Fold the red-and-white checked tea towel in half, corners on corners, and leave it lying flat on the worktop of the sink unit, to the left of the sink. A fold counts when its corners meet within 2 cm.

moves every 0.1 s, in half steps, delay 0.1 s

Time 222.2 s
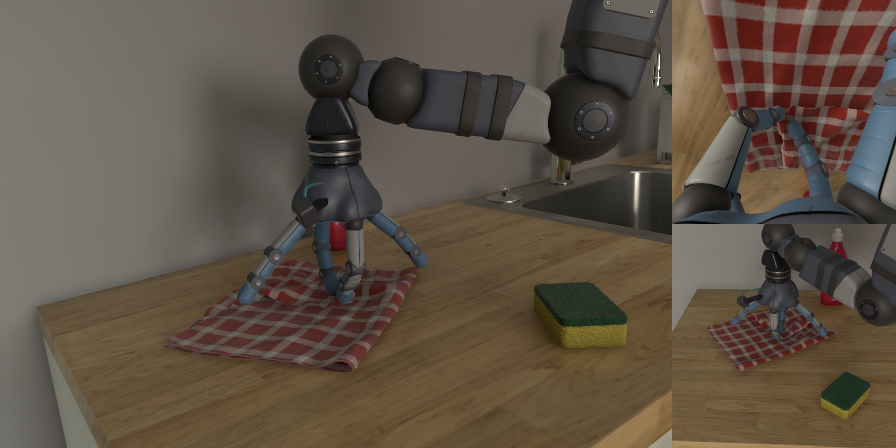C515 R500565406497600500457499590010t500490647i615500629m500516647r386500629e566518400

hold
R500498500
R500496500500502498500
hold
hold
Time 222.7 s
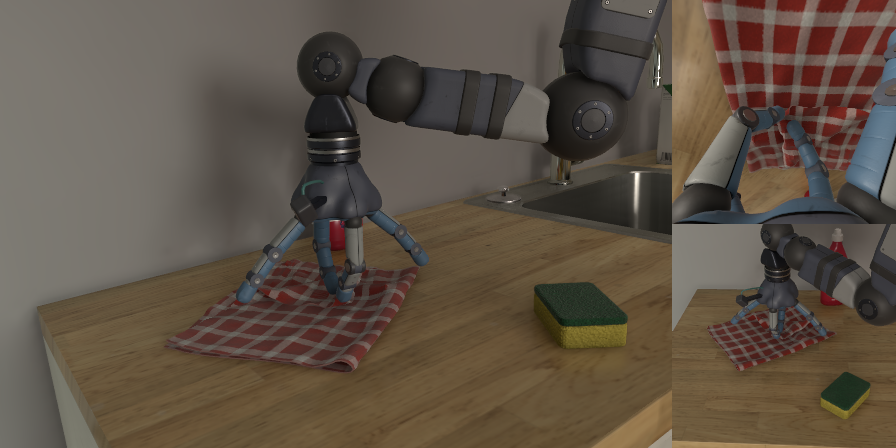C515 R499564406498600500458499591010t500490647i615500629m500516647r386500629e565518400

hold
Rm500496500
hold
Rm500496500
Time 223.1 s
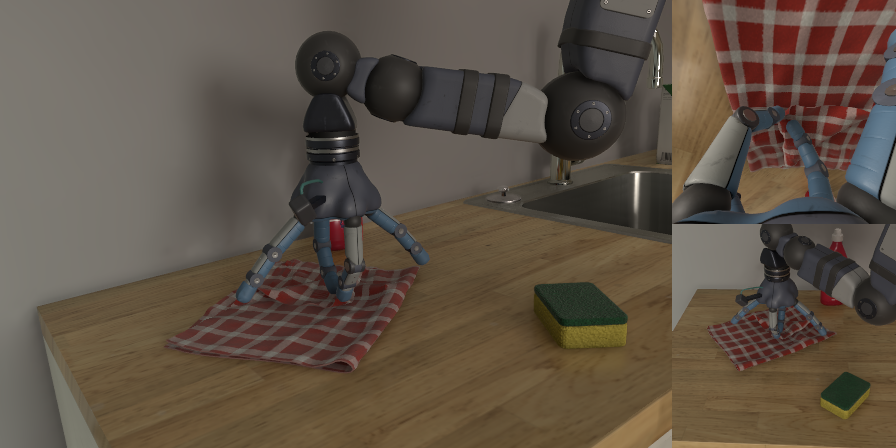C515 R500564406498600500458499591007t500490647i615500629m500513647r386500629e565518400

hold
hold
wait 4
Rt500490498
hold
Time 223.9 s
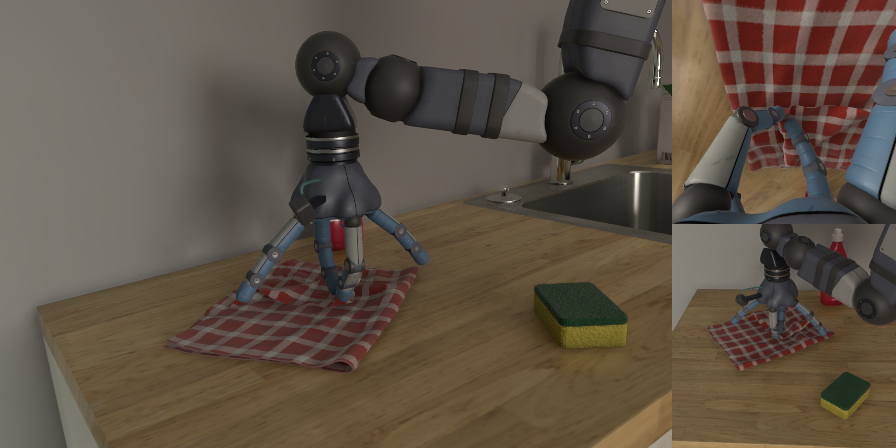C515 R500564406498600500458499591007t500488646i615500629m500512647r386500629e565518400

Rt500488499
Rt500483501
Rt500485501
Rt500490501
